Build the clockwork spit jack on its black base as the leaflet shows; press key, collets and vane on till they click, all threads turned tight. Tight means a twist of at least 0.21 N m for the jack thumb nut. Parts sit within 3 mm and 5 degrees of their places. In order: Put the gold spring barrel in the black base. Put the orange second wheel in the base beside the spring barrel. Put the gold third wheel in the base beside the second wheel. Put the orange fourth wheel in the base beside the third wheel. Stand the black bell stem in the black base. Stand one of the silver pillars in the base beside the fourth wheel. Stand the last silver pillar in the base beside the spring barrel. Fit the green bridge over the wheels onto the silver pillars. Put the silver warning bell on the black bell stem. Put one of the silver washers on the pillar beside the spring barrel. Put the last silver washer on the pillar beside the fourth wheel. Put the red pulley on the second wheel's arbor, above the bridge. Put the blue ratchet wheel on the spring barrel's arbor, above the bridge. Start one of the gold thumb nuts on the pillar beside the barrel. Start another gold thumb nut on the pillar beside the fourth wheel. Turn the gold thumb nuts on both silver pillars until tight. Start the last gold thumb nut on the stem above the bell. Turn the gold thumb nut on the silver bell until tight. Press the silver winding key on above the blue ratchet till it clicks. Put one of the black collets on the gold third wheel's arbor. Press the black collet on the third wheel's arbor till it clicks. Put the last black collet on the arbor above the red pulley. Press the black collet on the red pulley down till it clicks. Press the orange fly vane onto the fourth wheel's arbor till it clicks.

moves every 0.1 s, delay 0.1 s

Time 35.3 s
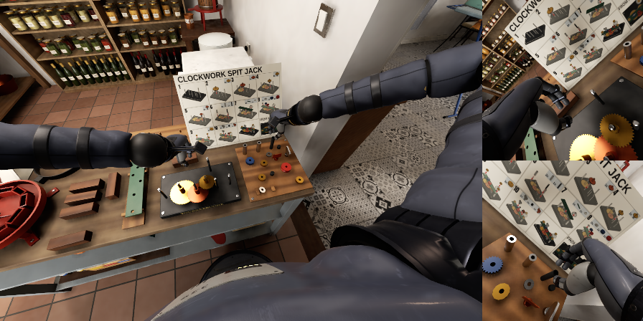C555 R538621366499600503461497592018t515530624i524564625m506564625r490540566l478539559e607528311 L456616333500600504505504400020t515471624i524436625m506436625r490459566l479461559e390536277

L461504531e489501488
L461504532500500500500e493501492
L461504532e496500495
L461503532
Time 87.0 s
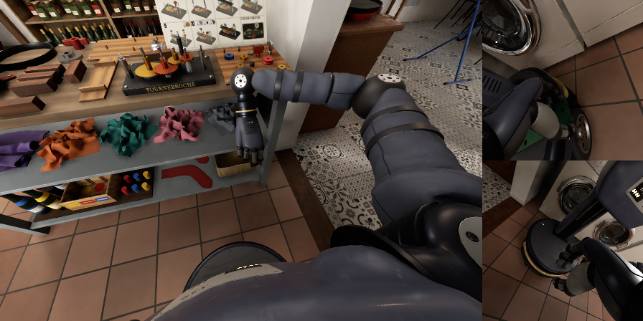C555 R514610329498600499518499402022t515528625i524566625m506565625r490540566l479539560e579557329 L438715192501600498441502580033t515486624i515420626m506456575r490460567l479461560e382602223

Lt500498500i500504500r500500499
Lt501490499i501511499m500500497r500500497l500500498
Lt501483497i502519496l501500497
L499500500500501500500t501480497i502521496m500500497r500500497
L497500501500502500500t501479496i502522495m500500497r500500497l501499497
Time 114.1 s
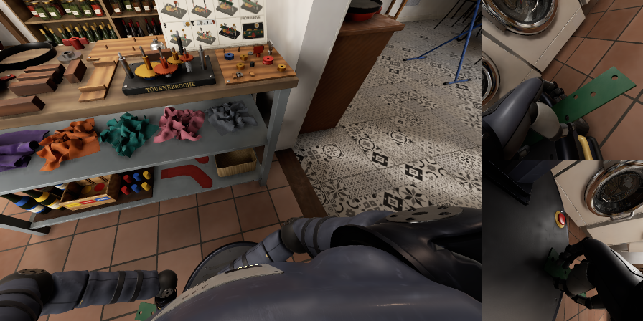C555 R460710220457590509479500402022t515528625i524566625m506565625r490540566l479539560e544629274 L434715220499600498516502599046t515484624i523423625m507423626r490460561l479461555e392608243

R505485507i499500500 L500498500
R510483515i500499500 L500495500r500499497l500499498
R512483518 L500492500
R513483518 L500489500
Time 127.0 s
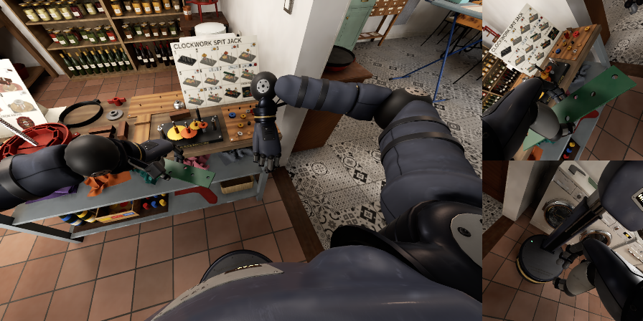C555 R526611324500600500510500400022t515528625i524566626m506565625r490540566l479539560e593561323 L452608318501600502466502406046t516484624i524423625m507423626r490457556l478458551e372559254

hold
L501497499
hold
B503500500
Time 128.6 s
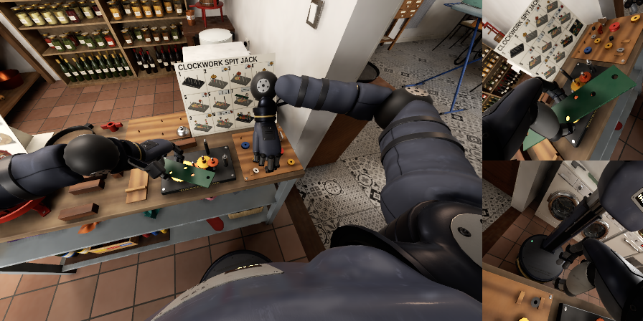C555 R526610323500600499510499400022t515528625i524566626m506565625r490540566l479539560e594560320 L452607317501600502466502406046t516484624i524423625m507423626r490457556l478458551e373559251

B519500500
hold
L501496496501499500500
hold
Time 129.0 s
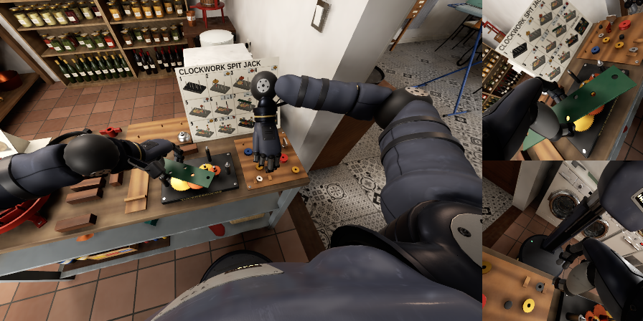C555 R526610323500600499510499400022t515528625i524566626m506565625r490540566l479539560e593560323 L452607317501600502466502406046t516484624i524423625m507423626r490457556l478458551e372559253

L500498499
hold
hold
hold
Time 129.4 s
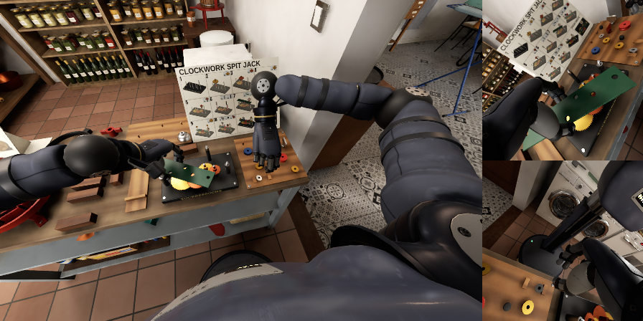C555 R526610323500600500510500400022t515528625i524566626m506565625r490540566l479539560e593560323 L452607317501600502467503406046t516484624i524423625m507423626r490457556l478458551e372559254

hold
L503499501500496500500
L506500504500492500500
L509501507500489500500
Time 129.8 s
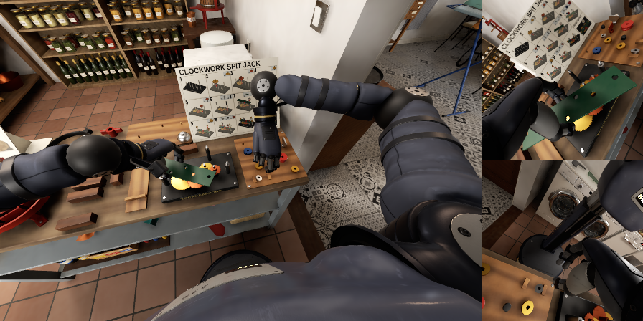C555 R526610324500600500510500400022t515528625i524566626m506565625r490540566l479539560e593560324 L453607318501600502471503404046t516484624i524423625m507423626r490457556l478458551e373559255

L512501508500486501500
L513501509500483501500
L514502509501482500500
L513502509501482500500
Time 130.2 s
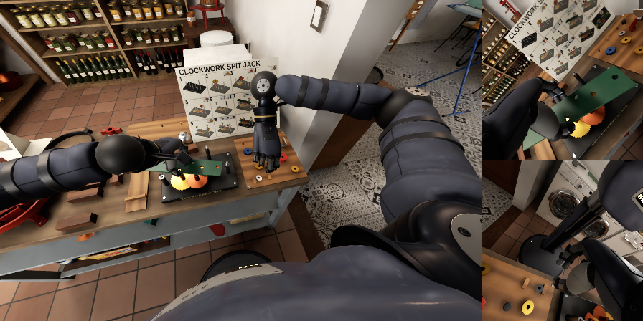C555 R526610324500600500510500400022t515528625i524566626m506565625r490540566l479539560e593560323 L458609322500600502493503400046t516484624i524423625m507423626r490457556l478458551e379562265

L511502508500483501500
L510503507500485501500
L509506506500488500500e518504518
L506511504500493500500e511505510
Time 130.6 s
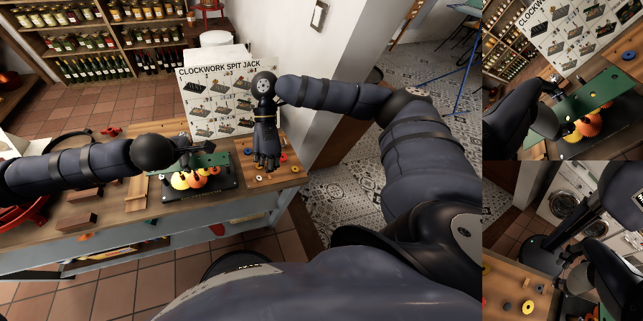C555 R526610324500600500510500400022t515528625i524566626m506565625r490540566l479539560e593560323 L463611325499600503517503401046t516484624i524423625m507423626r490457556l478458551e388565275

L503513502e504507503
L501509500e503505501
hold
hold
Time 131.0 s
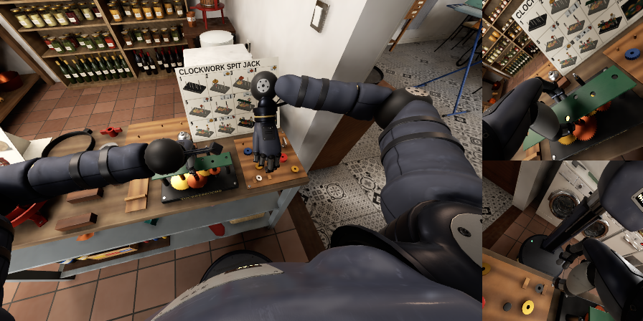C555 R526610324500600500510500400022t515528625i524566626m506565625r490540566l479539560e593560323 L464615326499600503521503402046t516484624i524423625m507423626r490457556l478458551e391568278

L501498499
hold
hold
L499502500499500500500
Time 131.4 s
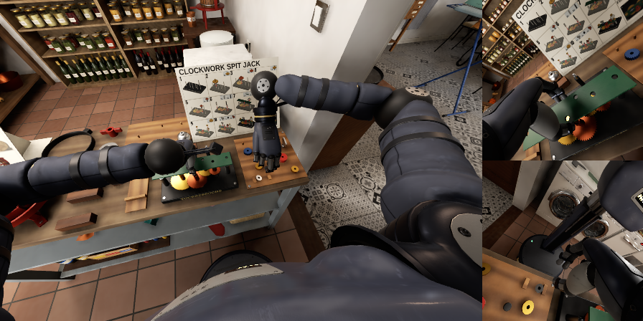C555 R526610324500600500510500400022t515528625i524566626m506565625r490540566l479539560e593560323 L464615326499600503521503402046t516484624i524423625m507423626r490457556l478458551e391568278

L499505501
L500505500499500500500
L500504500
L500503499
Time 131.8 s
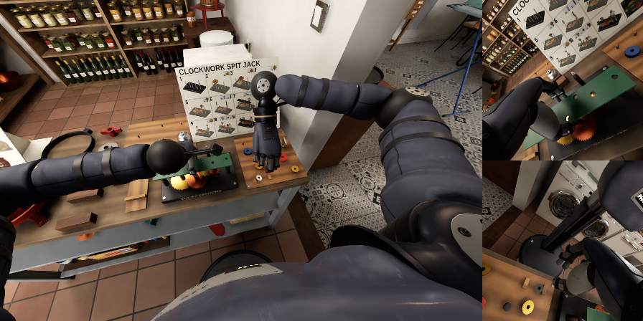C555 R526610324500600500510500400022t515528625i524566626m506565625r490540566l479539560e593560323 L464618326499600501521502402046t516484624i524423625m507423626r490457556l478458551e391569278

L500503499
L500503500
L500503500
L500503500
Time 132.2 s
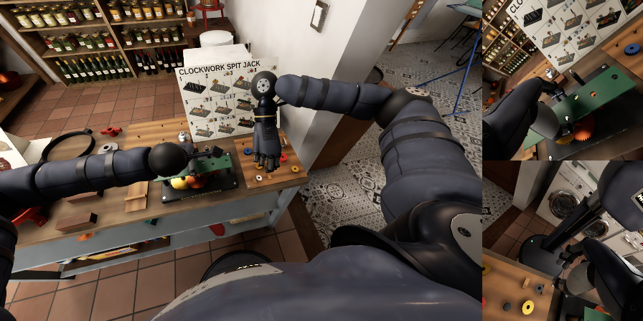C555 R526610324500600500510500400022t515528625i524566626m506565625r490540566l479539560e593560323 L464620326499600501521502402046t516484624i524423625m507423626r490457556l478458551e391570278

L500503500
L500503499
L501503499
hold
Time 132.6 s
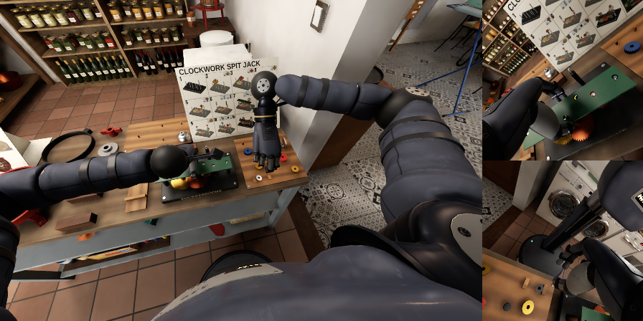C555 R526610324500600500510500400022t515528625i524566626m506565625r490540566l479539560e593560323 L464622326499600501521502402046t516484624i524423625m507423626r490457556l478458551e391571277

hold
hold
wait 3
L500497499
hold
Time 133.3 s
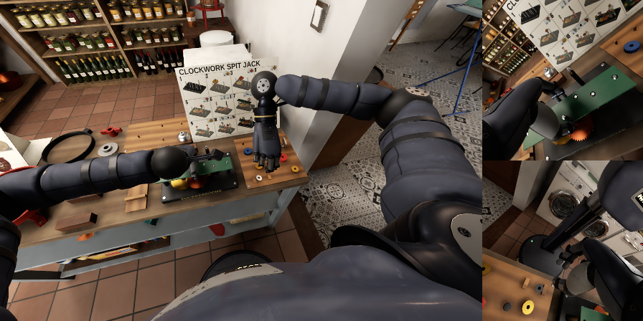C555 R526610324500600500510500400022t515528625i524566626m506565625r490540566l479539560e593560323 L464622326499600501521502402046t516484624i524423625m507423626r490457556l478458551e391572277

hold
hold
L500505500t502479496i499510499m499511498
L500510500t500499500i500501500m500501500
Lt500501500i500499500m500499500
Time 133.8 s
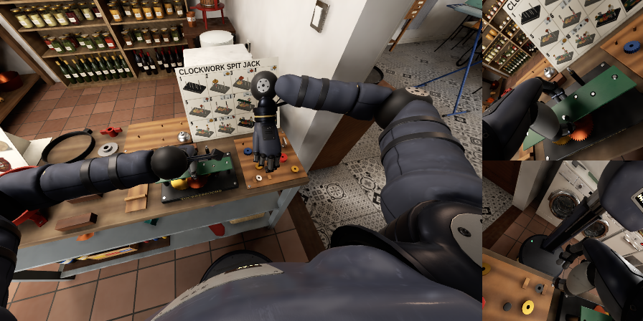C555 R526610324500600500510500400022t515528625i524566626m506565625r490540566l479539560e593560323 L464623326499600502521502402046t516484624i524423625m507423626r490457556l478458551e391572277

Lt500502500i500497500m500497500
Lt500502500i500496500m500496500
Lt500508499i500492499m500493499r500501502l500501501
Li500492499m500493499r500500504l501503503
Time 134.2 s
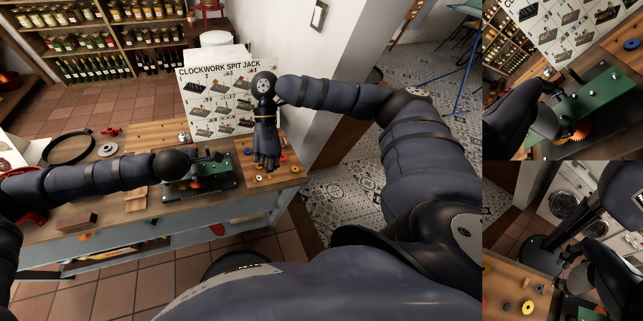C555 R526610324500600500510500400022t515528625i524566626m506565625r490540566l479539560e593560324 L464625327499600502521502402052t516487625i524420626m507420626r490457556l478458551e392573277

Lt500505500i500497500m500496499r500501505l501502505
Lt499500500r500501503
Lr500503504l500500502
Rt500499500i500502500 Lt500498500r500502503l500499503
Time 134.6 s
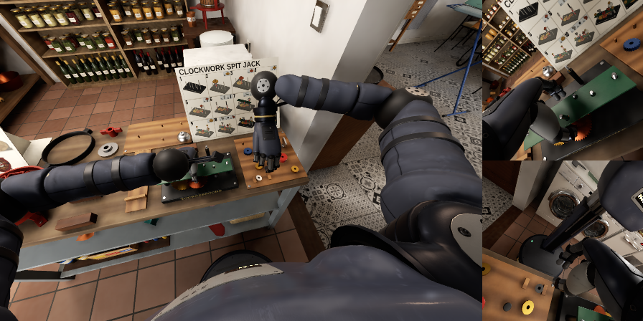C555 R526610324500600500510500400022t515528625i524566626m506565625r490540566l479539560e593560323 L464625326499600502521502402065t515494624i524414625m507414625r490458561l479461555e392573277

Rt500491501i499512502m499492494 Lr500502503l500500503
Rt500477502i497526502m499479476 Lr500500502
Rt500466500i495534499m500478459 Lr500500502l500500502
Rt501468497i493528496m501487462 Ll500500501
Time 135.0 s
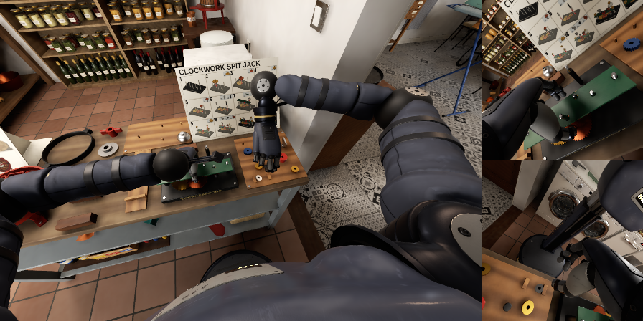C555 R526610324500600500510500400032t515520626i523578628m505556617r490540566l479539560e593560323 L464625326499600502521502402063t515492624i524415625m507414625r490460564l479461558e391573277

Ri494515496m501499475
Rt500491498m500501488
Rm500501494
hold
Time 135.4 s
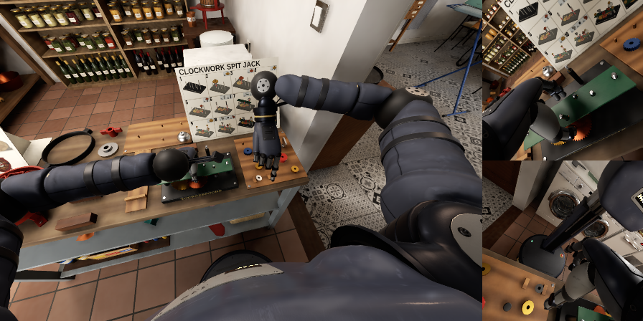C555 R526610324500600500510500400071t515489623i516605624m506544577r490540566l479539560e593560323 L464625326499600502521502402062t515492624i524415625m507414625r490460566l478461559e391573277

R499504500500497502500t500513501i500492501 L500493500
R498511502499493504500t500516500i500489501 L500481500e498487503
R496518503497487507500t500515499i500488501 L498469503e497480504
R494525504496482510500t500510493i500487492 L495462510e497477504
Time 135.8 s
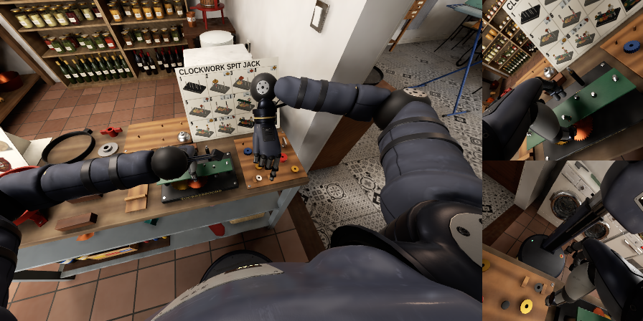C555 R525612324497600499515500401057t515498624i515598625m506544575r490540566l479539560e592562324 L464621326499600502520502402062t515492624i524415625m507414625r490460566l478461559e391571278

R493528505496479512500t501511486i500487486 L490472521t500491500i500508500m500508500
R494526505496479513500t501510485i501488483 L484493534t500487500i500512500m500512500
R495526504497482511500t501511488i501490489 L480510542t500488500i500512500m500512500
R496531504498488507500t500507495i500493497 L479516545501500500500t500489500i500513500m500512500
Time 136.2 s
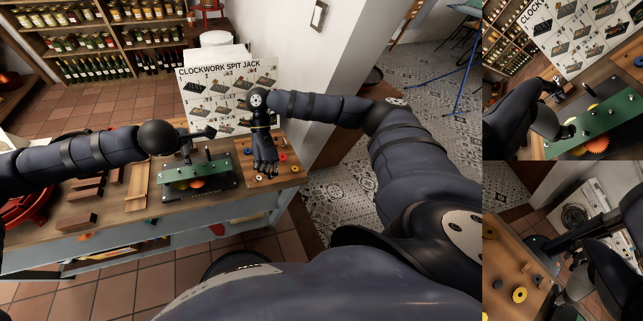C555 R522623326482598490543499410034t516513612i516580612m506544575r490540566l479539560e588568324 L460611335499600501521502402050t515485624i524421626m507421625r490460566l478461559e390564279

R496531503499493504500t499502499i499500502m500500499 L479517545t500491500i500506500m500510500e504504503
R498526501t500503499i500497499m500499500 L479517545t500493500i499506500m500505500e506503505
R499517500t501503499i501496498m500499500 L480516545502499500500t500498500m500503500e509505507
R500507500i500500498 L480517544t500501500e512506509
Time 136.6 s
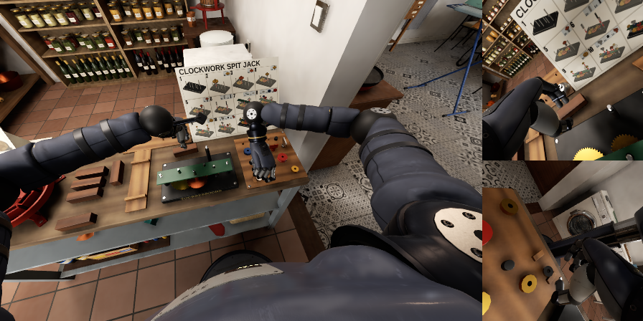C555 R521635327476596485554500416025t516519607i516575610m506544574r490540566l479539560e585574324 L451617355499600502521502402026t515474624i524432626m507433625r490460566l478461559e392566280

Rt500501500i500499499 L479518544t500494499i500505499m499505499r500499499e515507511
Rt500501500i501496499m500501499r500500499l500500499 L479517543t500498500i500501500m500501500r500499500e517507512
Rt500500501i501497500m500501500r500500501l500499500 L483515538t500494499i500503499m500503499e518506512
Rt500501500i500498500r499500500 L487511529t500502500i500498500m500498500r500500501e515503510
